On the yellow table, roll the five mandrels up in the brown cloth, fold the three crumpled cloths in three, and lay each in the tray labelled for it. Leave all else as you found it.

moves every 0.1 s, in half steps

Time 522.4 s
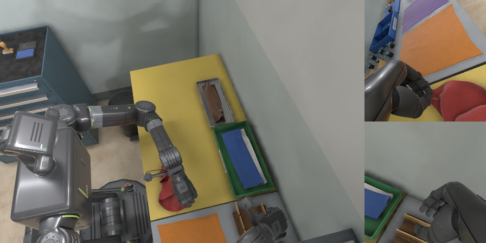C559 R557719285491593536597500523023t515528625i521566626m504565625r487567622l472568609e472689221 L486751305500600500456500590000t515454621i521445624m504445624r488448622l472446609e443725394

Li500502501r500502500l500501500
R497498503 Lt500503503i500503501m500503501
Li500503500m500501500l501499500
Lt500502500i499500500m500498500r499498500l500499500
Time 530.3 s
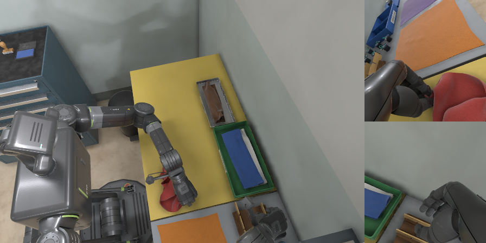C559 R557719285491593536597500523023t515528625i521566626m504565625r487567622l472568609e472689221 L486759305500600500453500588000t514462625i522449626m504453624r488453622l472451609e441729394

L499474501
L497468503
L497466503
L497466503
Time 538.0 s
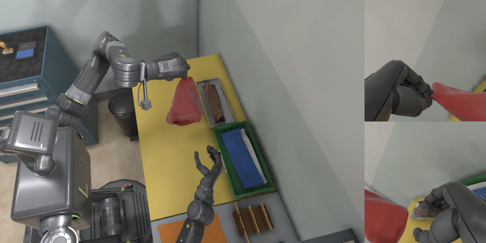C559 R508713340460509591592500540036t515521624i521573626m504572625r487573622l472575609e465720219 L491657388524581553406534491000t512459624i522448626m504453624r488453622l472451609e420655424

hold
hold
hold
hold
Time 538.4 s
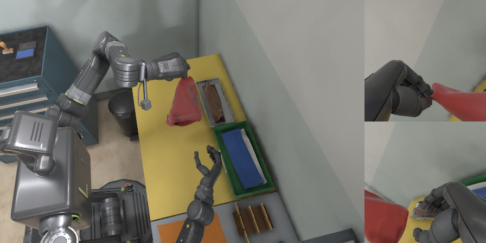C559 R508713340460509591592500540036t515521624i521573626m504572625r487573622l472575609e465720219 L491657388524581553406534491000t512459624i522448626m504453624r488453622l472451609e420655424

hold
hold
hold
hold
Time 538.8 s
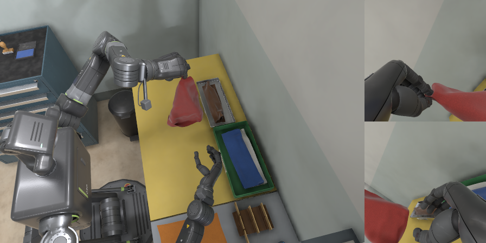C559 R508713340460509591592500540036t515521624i521573626m504572625r487573622l472575609e465720219 L491657388525581553406534491000t512459624i522448626m504453624r488453622l472451609e420655424

hold
hold
hold
hold
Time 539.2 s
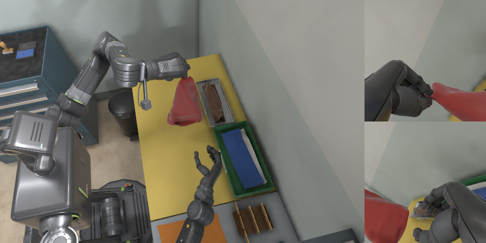C559 R508713340460509591592500540036t515521624i521573626m504572625r487573622l472575609e465720219 L491657388525581553406534491000t512459624i522448626m504453624r488453622l472451609e420655424

hold
hold
hold
hold
L497498500500504500500
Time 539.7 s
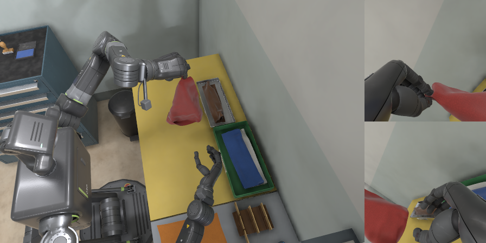C559 R508713340460509591592500540036t515521624i521573626m504572625r487573622l472575609e465720219 L491657388525581553406534491000t512459624i522448626m504453624r488453622l472451609e420655424

L496498501500508500500
L496498501500512500500
L496498501500514500500
L496498501500516500500
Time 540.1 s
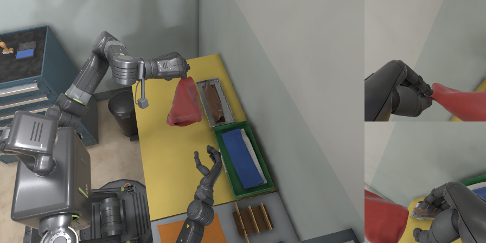C559 R508713340460509591592500540036t515521624i521573626m504572625r487573622l472575609e465720219 L491657388527581551406534496000t512459624i522448626m504453624r488453622l472451609e419657426

L494496503500520500500
L494498503500522500500
L496498504500524500500e474514525
L497498503500526500500
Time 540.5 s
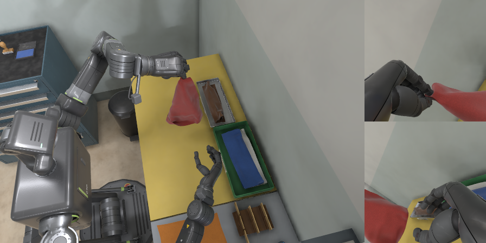C559 R508713340460509591592500540036t515521624i521573626m504572625r487573622l472575609e465720219 L491657388535581547406534510000t512459624i522448626m504453624r488453622l472451609e415660430

L496496504500528500500
L494498503499530499500
L494498503499532499500
L494498503500532500500
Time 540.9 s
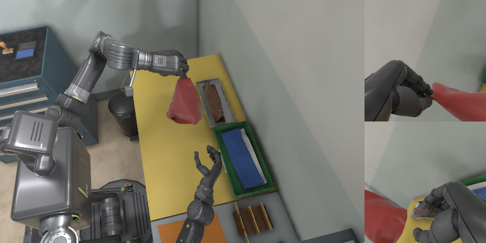C559 R508713340460509591592500540036t515521624i521573626m504572625r487573622l472575609e465720219 L491657388543581539410534528000t512459624i522448626m504453624r488453622l472451609e411664435

L496498504500532500500
R499498499 L496498504500530500500
L496498504499530499500
L496496504500532500500
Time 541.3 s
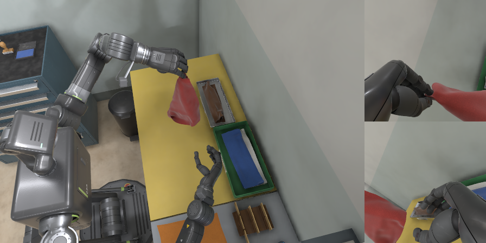C559 R508713340460509591592500540036t515521624i521573626m504572625r487573622l472575609e465720219 L490657389549581531417534544000t513459624i522448626m504453624r488453622l472451609e407668438

L496496504500532500500
L496498504500532500500
L496498504500530500500
L497498503500530500500
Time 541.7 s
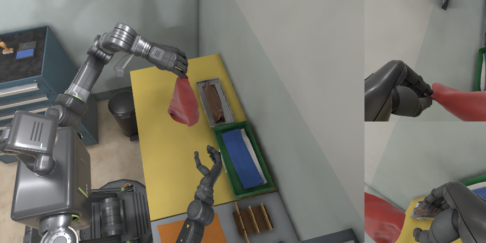C559 R508713340460509591592500540036t515521624i521573626m504572625r487573622l472575609e465720219 L490657390555581518429534562000t513459624i522448626m504453624r488453622l472451609e404673441

L497496503500532500500
L497498503500532500500
L497498506499532499500e499512504
L497500503500532500500
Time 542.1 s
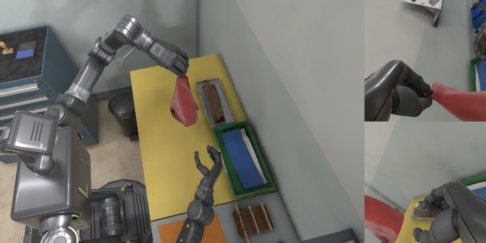C559 R508713340460509591592500540036t515521624i521573626m504572625r487573622l472575609e465720219 L490657390558581508442534574000t513459624i522448626m504453624r488453622l472451609e404676441

L497498503500530500500
L499498501500530500500
L499498504499530501500
L499498504499530501500
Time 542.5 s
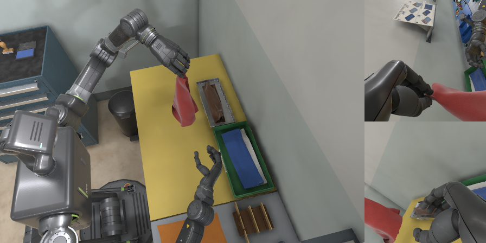C559 R508713340460509591592500540036t515521624i521573626m504572625r487573622l472575609e465720219 L490657390558581494460534585000t513459624i522448626m504453624r488453622l472451609e406678441

L497498503500530500500
L497498500500528500500
L499498501500526500500
R499498499 L499496501500524500500
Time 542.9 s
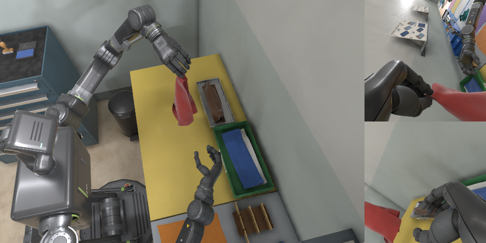C559 R508713340460509591592500540036t515521624i521573626m504572625r487573622l472575609e465720219 L490657391556581483477535591000t513459624i522448626m504453624r488453622l472451609e409679440

L499496501500522500500
L497498500501518501500
L497498500501516501500
L497498500500514500500e509494494
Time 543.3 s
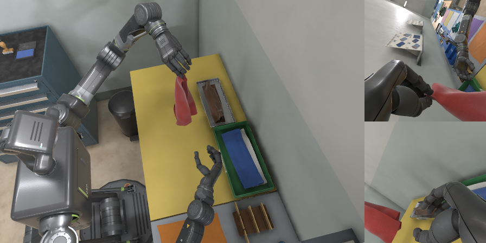C559 R508713340460509591592500540036t515521624i521573626m504572625r487573622l472575609e465720219 L490657391553582477488534593000t513459624i522448626m504453624r488453622l472451609e413679438

L499498501500512500500
L499498499
hold
hold
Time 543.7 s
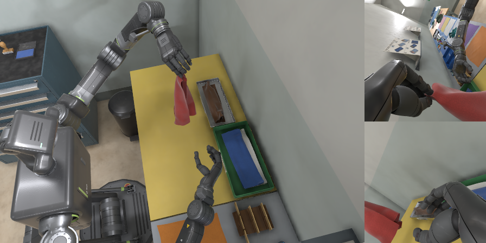C559 R508713340460509591592500540036t515521624i521573626m504572625r487573622l472575609e465720220 L490657391551582473494534594000t513459624i522448626m504453624r488453622l472451609e414679437

hold
hold
hold
hold
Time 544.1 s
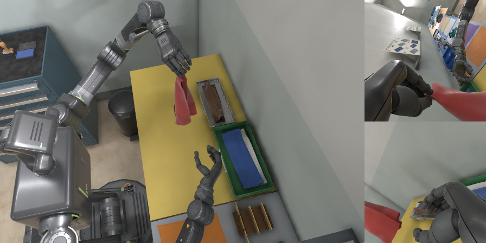C559 R508713340460509591592500540036t515521624i521573626m504572625r487573622l472575609e465720220 L490657391551582474494534594000t513459624i522448626m504453624r488453622l472451609e414678437

hold
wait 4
R494496500499498499500t500504500i500496500m500497500r500497500l500497500 L496498499500502500500
R493496501t500505500i500494500m500495500r500495500l500495500 L494496497500506500500
R489494503499496499500t500502500i500498500m500498500 L493496493500510500500
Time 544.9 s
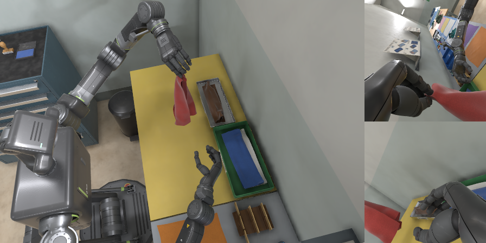C559 R507713340460509591591500541033t515523625i521571626m504571625r487572622l472573609e466719220 L490657391551582473495534594000t513459624i522448626m504453624r488453622l472451609e414679437

R487494504499494499500t500506499i500497499m500499500 L492496491500512500500
R484492504499492499500t500501500i500499500m500499500 L490496490500514500500
R483492506499490499500t500504499i500496499 L490496490500516500500
R480492508499490499500t500506498i500495499m500498499 L489496489501518499500
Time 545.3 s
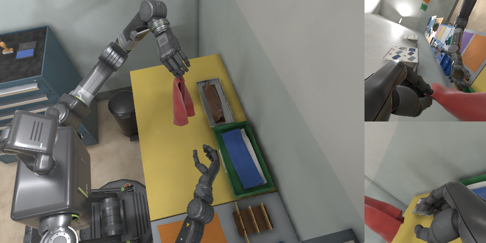C559 R505712341455511589589500545025t515527624i521567625m504568625r487568622l472570609e466720220 L488657389548582468504534594000t513459624i522448626m504453624r488453622l472451609e416678436

R479492507497488497500t500499500i501500500m500499500 L487496487500520500500
R477492508497488497500i500502501 L486496489500520500500
R479490507497488497500i500503501 L487496487500522500500
R477490508499490499500e508492509 L487496487500522500500
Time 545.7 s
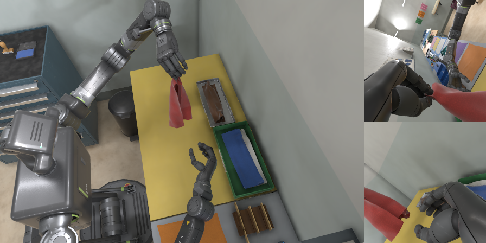C559 R501711343449513585586499552025t515527624i521567626m504567625r487568622l472570609e467720222 L486656387544581462516534593000t513459624i522448626m504453624r488453622l472451609e419678434

R479490507497490497500 L487494487500522500500
R477492508497488497500 L487494487500520500500
R477490508497488497500 L487494487500520500500
R477490508496488499500 L487496487501520501500
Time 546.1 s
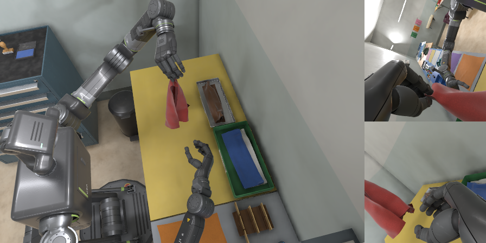C559 R497710344444515581582499557026t515527624i521567626m504567625r487568622l472570609e468719224 L484656385539581457528534590000t513459624i522448626m504453624r488453622l472451609e423677431

R477490508496488499500 L487496487501520501500
R477492508497488497500 L486494486500522500500
R477492508499488499500 L486496486500522500500
R477490508499490499500 L487496487501522499500e513490485
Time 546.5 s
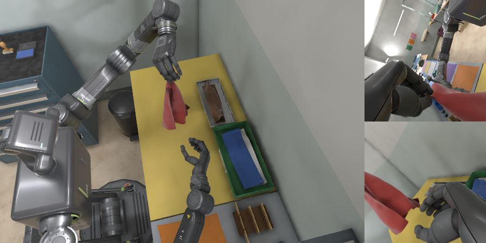C559 R492708346437518576577499564026t515527624i521567626m504567625r487568622l472570609e469718226 L481655382532582451541534584000t513459624i522448626m504453624r488453622l472451609e426677428

R477490508497490497500 L487496487500520500500
R479490507497490497500 L486494489500518500500
R482494507497490497500 L489496489500518500500
R484494507499492499500 L490496490500516500500
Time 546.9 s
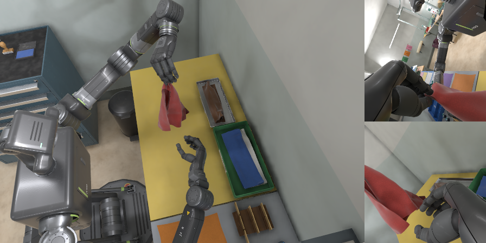C559 R489707348432520571572500569026t515527624i521567626m504567625r487568622l472570609e471717228 L479655380525581448552534579000t513459624i522448626m504453624r488453622l472451609e428675425

R486494506499492499500 L492496491500514500500
R487494504499494499500 L492496491501510501500
R490494501499494499500 L493496493501508499500
R493496501
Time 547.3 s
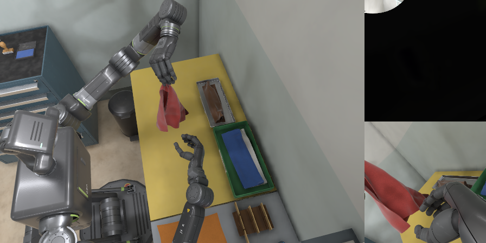C559 R486707349429521568569500572026t515527624i521567626m504567625r487568622l472570609e471717229 L478655379521582446557534574000t513459624i522448626m504453624r488453622l472451609e430674423

L497498497500502500500
hold
hold
hold
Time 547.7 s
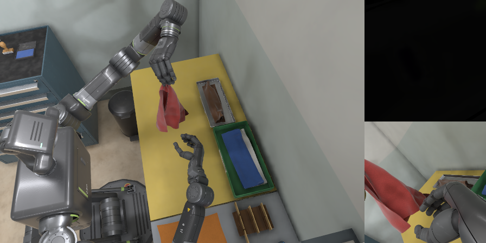C559 R486707349429521567569500573026t515527624i521567626m504567625r487568622l472570609e472717230 L478655379521582446558534574000t513459624i522448626m504453624r488453622l472451609e431674423

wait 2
R494498503
R491500506
R486500511
R483502514
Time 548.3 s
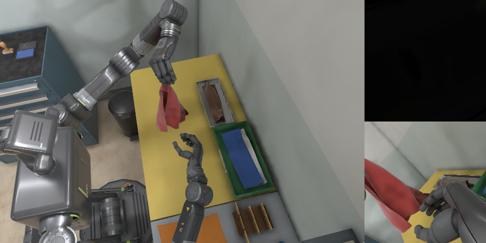C559 R485707350429521567569500573026t515527624i521567626m504567625r487568622l472570609e472717230 L478655379521582446558534574000t513459624i522448626m504453624r488453622l472451609e431674423

R480504517
R479504518
R477504520
R476504521
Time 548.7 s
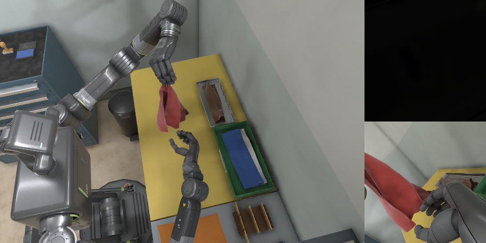C559 R481708354429521567569500573026t515527624i521567626m504567625r487568622l472570609e472717232 L478655379521582446558534574000t513459624i522448626m504453624r488453622l472451609e431674423

R476506521
R476506521
R477506520
R477504520
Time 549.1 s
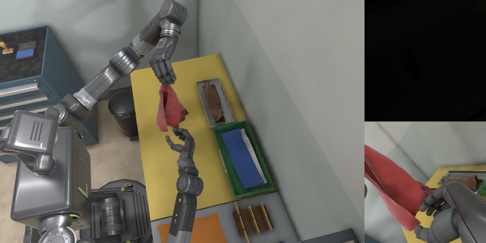C559 R477709358429521567569500573026t515527624i521567626m504567625r487568622l472570609e473717234 L478655379521582446558534574000t513459624i522448626m504453624r488453622l472451609e431674423

R476504518
R476504518
R477504517e507488510
R480504514e506488509
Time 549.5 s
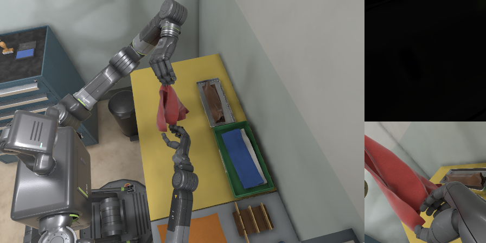C559 R474710362429521567569500573026t515527624i521567626m504567625r487568622l472570609e474716236 L478655379521582446558534574000t513459624i522448626m504453624r488453622l472451609e431674423

R483502508e506492506
R486502506
hold
hold
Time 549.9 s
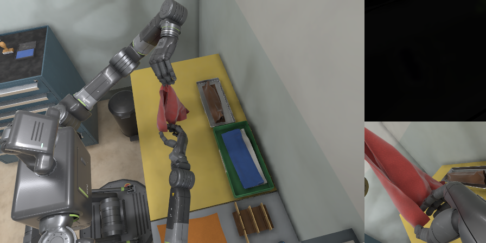C559 R471712364429521567569500573026t515527624i521567626m504567625r487568622l472570609e475715237 L478655379521582446558534574000t513459624i522448626m504453624r488453622l472451609e431674423

hold
hold
hold
hold
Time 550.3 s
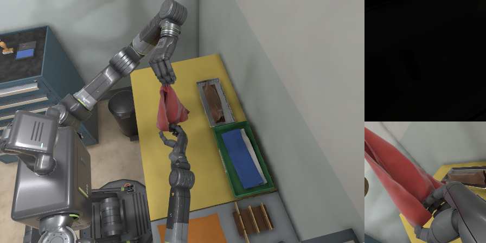C559 R471712364429521567569500573026t515527624i521567626m504567625r487568622l472570609e475715237 L478655379521582446558534574000t513459624i522448626m504453624r488453622l472451609e431674423

hold
R497496497
hold
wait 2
R499498499
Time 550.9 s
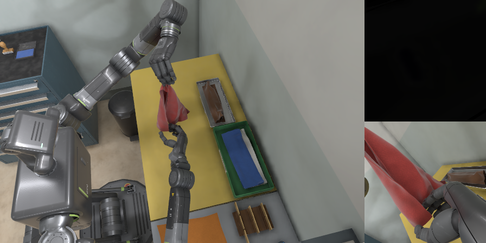C559 R471711364429521567569500573026t515527624i521567626m504567625r487568622l472570609e475714237 L478655379521582446558534574000t513459624i522448626m504453624r488453622l472451609e431674423

hold
Rt500502500i500496500m500498500r500497500l500497500
R499498499t500504500i500494500m500495500r500495500l500495500
Ri500494500r500495500l500495500
R499500501t500504500i500494499m500495500r500495500l500495500
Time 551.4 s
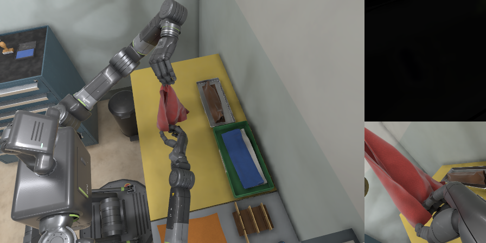C559 R471711364429521567569500573018t515530624i521562626m504563625r487564622l472566609e475714237 L478655379521582446558534574000t513459624i522448626m504453624r488453622l472451609e431674423

Rt500503500i500494500m500495500r500495500l500495500
R500500503t500503500i500494500m500495500r500495500l501495500
Rt500503500i500495500m500495500r500494500l501495500
Rt500504500i500494500m500495500r500494500l500495500
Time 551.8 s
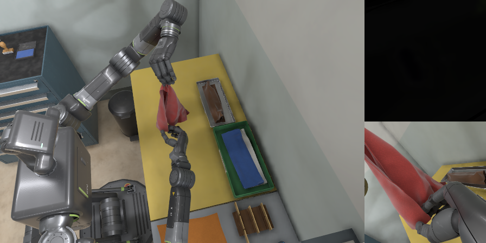C559 R471712364429521567569500573007t515534624i521555626m504557625r487557622l473559609e475715238 L478655379521582446558534574000t513459624i522448626m504453624r488453622l472451609e431674423

Rt500504500i500494500m500495500r500494500l500495500
Rt500504500i500494499m500495500r500494500l500495500
Rt500504500i500494498m500495500r500494500l500495500
Rt500504500m500495500r500494500l500495500
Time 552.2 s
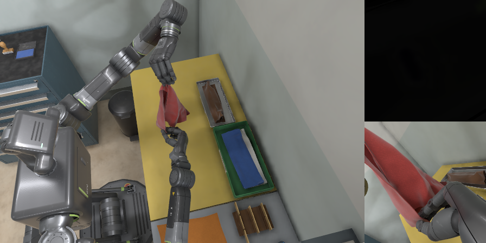C559 R471712364429521567569500573000t515536625i521548625m504551625r487550622l472553609e475715238 L478655379521582446558534574000t513459624i522448626m504453624r488453622l472451609e431674423

Rt500506500m500495500l500495500
Rt501507498i500497499m500499499
Rt502514496i499494498m500498499
Rt502520493i499491496m500496498
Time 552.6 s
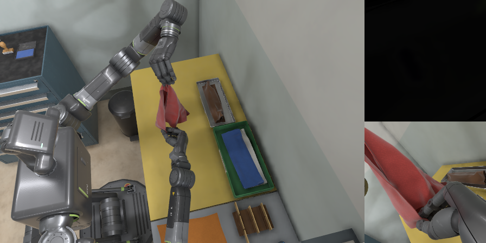C559 R471712364429521567569500573000t515536625i521548625m504548625r487547622l472549609e475715238 L478655379521582446558534574000t513459624i522448626m504453624r488453622l472451609e431674423

Rt502520493i499490496m500495498
hold
hold
hold
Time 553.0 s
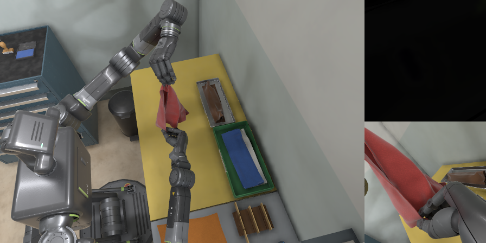C559 R471712364429521567569500573000t515539625i523548625m503547625r487546622l472549609e475715238 L478655379521582446558534574000t513459624i522448626m504453624r488453622l472451609e431674423

hold
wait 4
Re494518506
Re490530507
R499498499500502500500e490530507 L497498497500498500500
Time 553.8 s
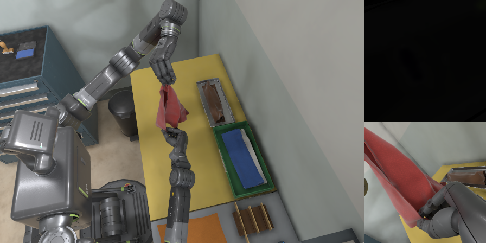C559 R471712364429521567569500573000t515539625i523548625m503547625r487546622l472549609e474717238 L478655379521582446558534574000t513459624i522448626m504453624r488453622l472451609e431674423

R501498499 L499498499500496500500
R503498500500504500500 L499498499500492500500
R506498500500504500500 L499498499500488500500
R507496499500506500500 L499498499500486500500
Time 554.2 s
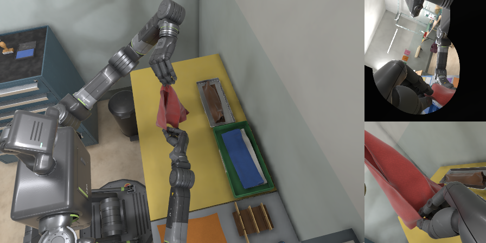C559 R472712365431521569570500571000t515539625i523548625m503547625r487546622l472549609e474719239 L478655379524582447553534577000t513459624i522448626m504453624r488453622l472451609e429675424

R508498500500506500500 L500498500500484500500
R508498500500508500500 L501496499500484497500
R510498499500508500500 L501498499499482499500
R510496499500508500500 L503498497500480500500
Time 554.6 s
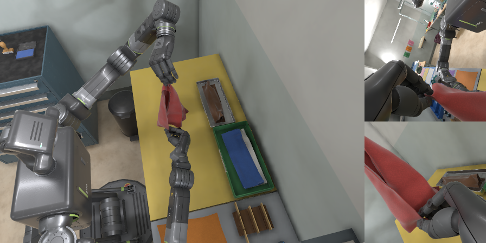C559 R474712365434521572574500567000t515539625i523548625m503547625r487546622l472549609e474717238 L479655379530581450545534583000t513459624i522448626m504453624r488453622l472451609e427676427

R513496499500508500500 L503500497500478500500
R513496499500510500500 L503498497500476500500
R516498499499510499500 L501500499500474500500e470506524
R513498499499510499500 L501498499500472500500
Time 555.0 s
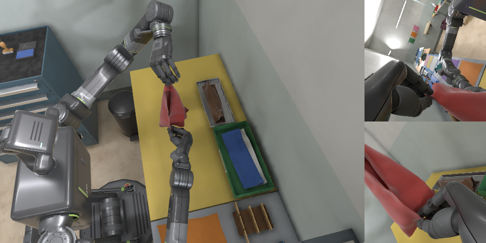C559 R477712365439522576578500563000t515539625i523548625m503547625r487546622l472549609e475714237 L480655379537582456531534589000t513459624i522448626m504453624r488453622l472451609e423678431

R516498499499510499500 L503498500499472499500
R516496496499512499500 L504498499499470499500
R517496497499512499500e506472494 L506500497500468500500
R516494496499512499500e504478496 L504502496500468500500
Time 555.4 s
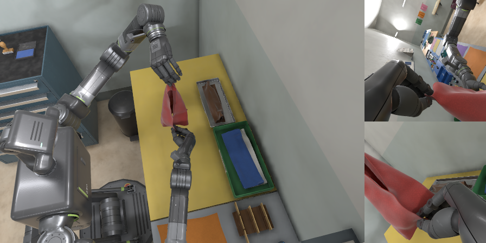C559 R481711365444523580582500558000t515539625i523548625m503547625r487546622l472549609e476709236 L481655380545581463514534593000t513459624i522448626m504453624r488453622l472451609e417679435

R514496494499512499500e500492497 L504500496500468500500
R514496494499512499500 L506502497500468500500
R514496494499512499500 L506500497501468499500
R516496493497510500500 L506502497500468497500
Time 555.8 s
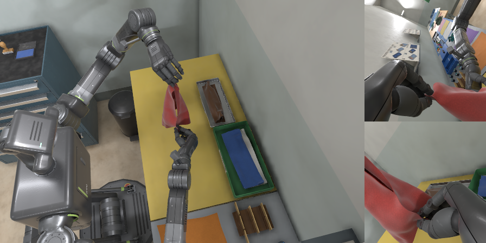C559 R484711365450524583586500551000t515539625i523548625m504547625r487546622l472549609e475710235 L483656380551582473495534594000t513459624i522448626m504453624r488453622l472451609e412679438

R516496493496510499500 L506500497499466499500
R516494493496512499500 L506500497500468500500
R514494492496512496500 L506500497500468500500
R514494486496512496500 L507502496500468503500
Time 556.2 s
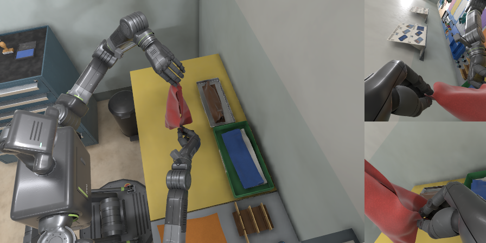C559 R488711364458527586590500544000t515539625i523547625m504547625r487546622l472549609e475713235 L485657381556581486472534590000t513459624i522448626m504453624r488453622l472451609e408678440

R514494483493510496500 L507504493499466504500e484482504
R516494479490510496500 L507504493500466506500
R516492476487512493500 L509502494500466506500
R516490473486512491500 L509504494499468507500
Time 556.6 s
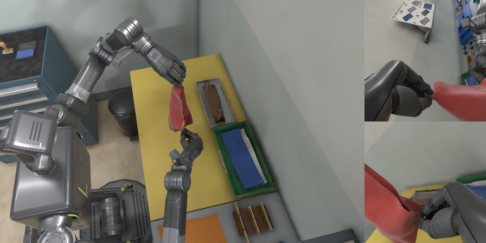C559 R491710360465535587593499537000t515539625i523547625m504547625r487546622l472549609e474712233 L487658381555584498451533581000t512459624i522448626m504453624r488453622l472451609e406675440

R517490472486510491500 L510504493499468507500
R517490469485510490500 L510506493497468508500
R516490468483510491500 L510506493497468508500
R514488466482510490500 L510506493497468508500
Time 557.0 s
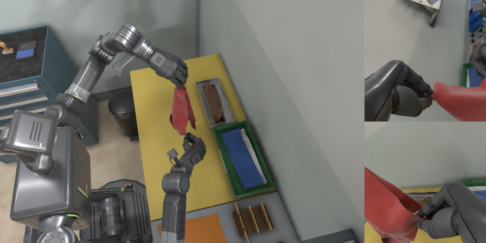C559 R495709354473546585595498531000t515539625i523548625m504547625r487546622l472549609e474707230 L489660380549587508434531568000t512459624i522448626m504453624r488453622l472451609e407671439

R517488466482508490500 L509506492496468507500
R516488465480506489500 L509508492494468508500
R516486465480506491500 L510508493494470508500
R516486465480506491500 L513508493494470506500
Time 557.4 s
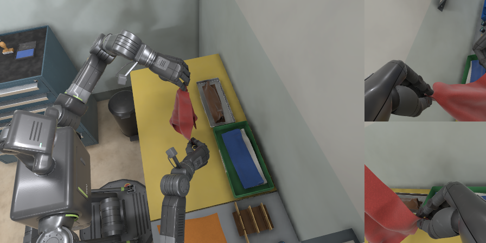C559 R499707348481558579596495527000t515539625i523548625m504547625r487546622l472549609e474701227 L491662379542590514420529552000t512459624i522448626m504453624r488453622l472451609e410668437

R516482465480506491500 L513508493494470506500e513478485
R517478461477504488500 L511512492493470507500
R516474456475504488500e496450484 L511510492490470507500
R517470455475504488500 L513512490490470507500
